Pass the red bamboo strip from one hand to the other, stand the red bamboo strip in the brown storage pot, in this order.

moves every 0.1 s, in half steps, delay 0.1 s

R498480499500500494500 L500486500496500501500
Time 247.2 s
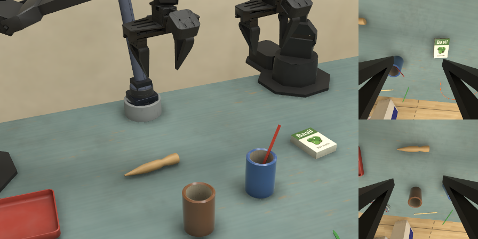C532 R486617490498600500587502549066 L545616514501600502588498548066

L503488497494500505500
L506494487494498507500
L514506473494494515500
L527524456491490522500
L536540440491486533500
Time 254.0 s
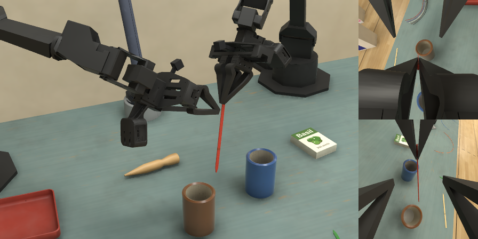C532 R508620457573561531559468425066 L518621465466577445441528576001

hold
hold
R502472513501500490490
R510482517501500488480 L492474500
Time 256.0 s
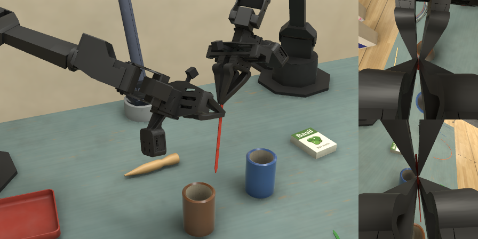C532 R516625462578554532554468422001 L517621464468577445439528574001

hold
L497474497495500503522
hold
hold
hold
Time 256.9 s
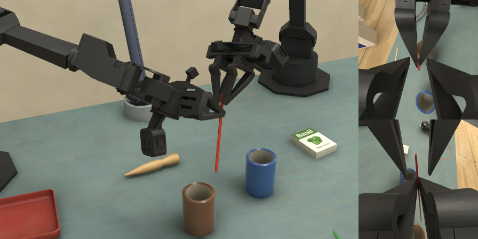C532 R516625462578554532554468422001 L517621464468577445439528575027

L514444523496500501534
L526420541496498501500
R504474501499500496500 L536396554
R497474497501498496500 L541386560493498502500
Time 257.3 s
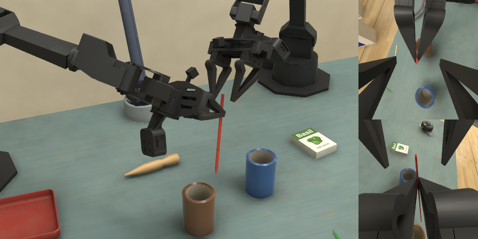C532 R516625462578554532554468422001 L518619467469579447440527575063

R488472490507496496500 L540396555494498500500
R478470477514492494500 L533414543
R469468462521488492500 L525434530
R461468453528484489500
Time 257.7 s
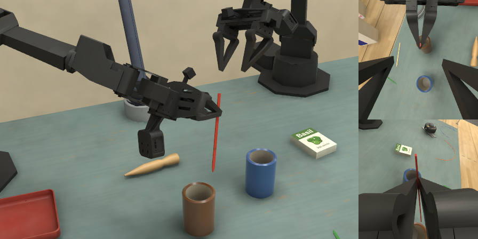C532 R514625461576553538557472423001 L523608475470579446440528575066

R461468455530482490500
R464466460529480487500
R469466470524484488500
R477468479517488490500
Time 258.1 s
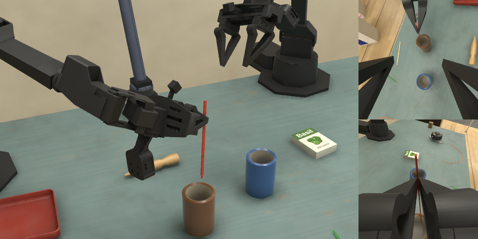C532 R507624455573544553564484425001 L523607476470579447440528575066

R487470486510492493500
hold
hold
hold
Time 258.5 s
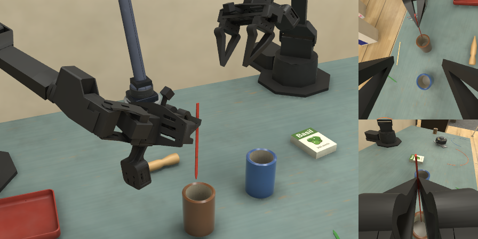C532 R505623453571539559568488427001 L523607476470579447440528575066

hold
R503484497
R503498497
R502524492500500492500
R499552489
R498572485502502494500
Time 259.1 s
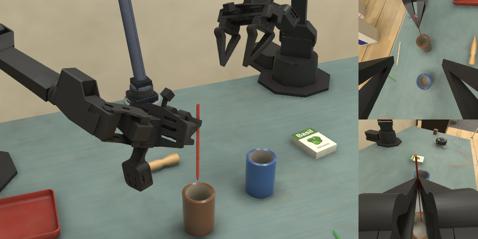C532 R505625453571538559568487428001 L523607476470579447440528575066

R497580480502504494500
R499578481
R499572483504504495500
R500554485
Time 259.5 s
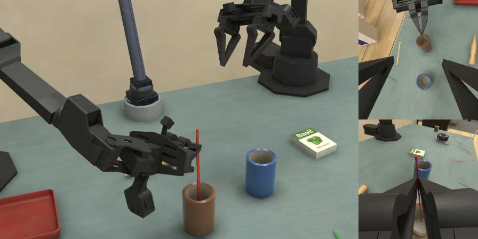C532 R505637452571537560568486428001 L523607476470579447440528575066

R500536487
R501518490501502496500
R502506492
hold
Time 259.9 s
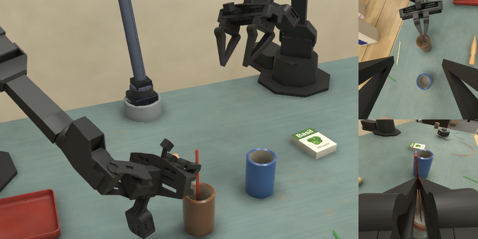C532 R505647450572535560567486427001 L523607476470579447440528575066

R502492494
hold
hold
R502488494499502496529
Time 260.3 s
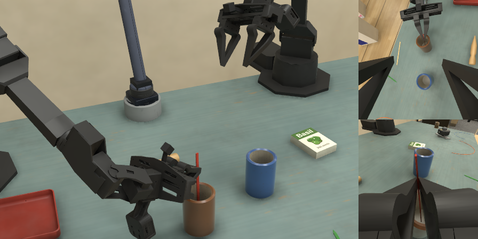C532 R505649450572535560567486427001 L523607476470579447440528575066

hold
hold
hold
hold
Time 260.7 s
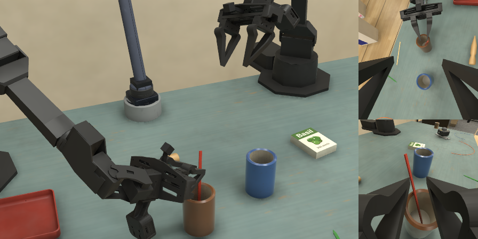C532 R505649450572535560567486427027 L523607476470579447440528575066

hold
R496482493501502498536
R487472488
R471454477
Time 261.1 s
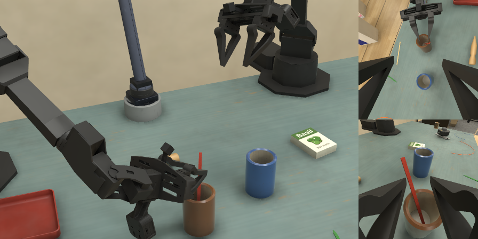C532 R505649450572535560567486427037 L523607476470579447440528575066

R454430466499500496500
R446396455
R446368451
R451356454
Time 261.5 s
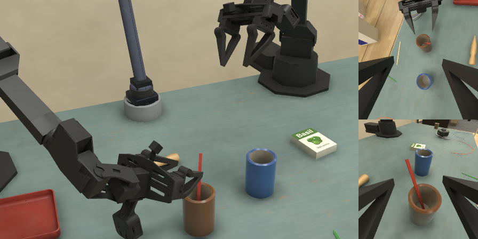C532 R498643445571535561567489427066 L523607476470579447440528575066

R457352461
R465366469
R473392478
R482418484
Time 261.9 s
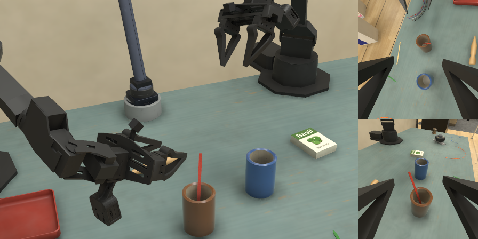C532 R492628439572534561567490427066 L523607476470579447440528575066

R490438493492500491500
hold
R496454499
hold
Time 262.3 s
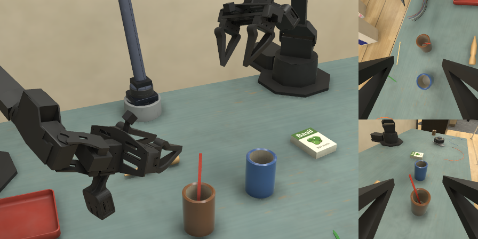C532 R490624438571535561567489427066 L523607476470579447440528575066

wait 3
L509464505493498502500
hold
hold
L507464504
hold
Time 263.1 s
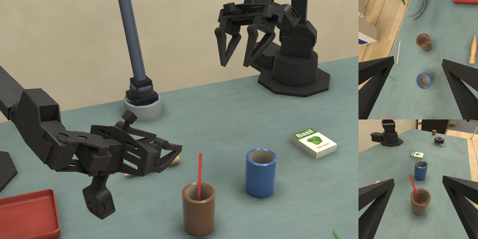C532 R490624438571535561567489427066 L524607476470579447440528575066

hold
hold
hold
hold
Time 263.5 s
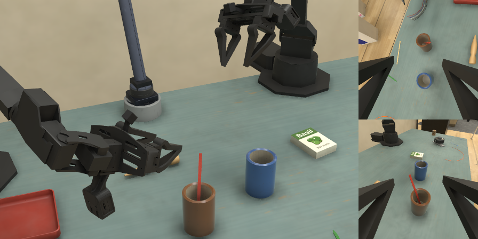C532 R490624438571535561567489427066 L524607476470579447440528575066

done
